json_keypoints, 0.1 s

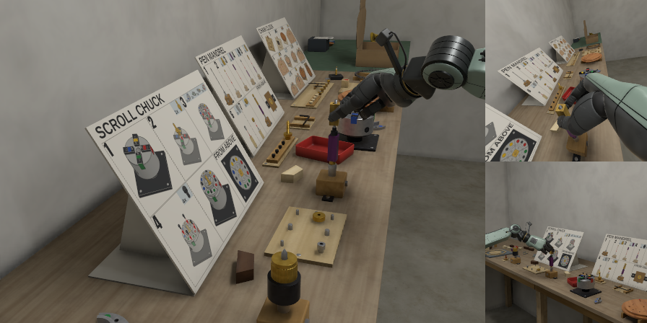R 560 -346 184, 74 -25 -63, -34 -94 -3, 5, tips 20 39 148, 22 71 150, 8 54 76, -14 52 67. Base. Camera 768 598 468, -1 -92 -38, -100 2 -2
{"arm": {"points": [471.3, -316.0, 259.5, 563.7, -334.0, 184.0, 555.4, -357.2, 183.4], "thumb": [20.2, 39.2, 148.1], "index": [22.3, 71.5, 150.0], "middle": [8.3, 54.4, 75.7], "ring": [-13.6, 51.5, 67.5]}, "base": [0.0, 0.0, 0.000]}

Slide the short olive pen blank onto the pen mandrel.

{"arm": {"points": [470.6, -316.9, 253.0, 562.2, -337.0, 177.4, 555.4, -355.8, 176.8], "thumb": [23.2, 55.3, 143.0], "index": [24.3, 56.2, 144.7], "middle": [8.3, 53.6, 76.3], "ring": [-13.5, 51.2, 67.7]}, "base": [-0.1, 0.0, 0.000]}
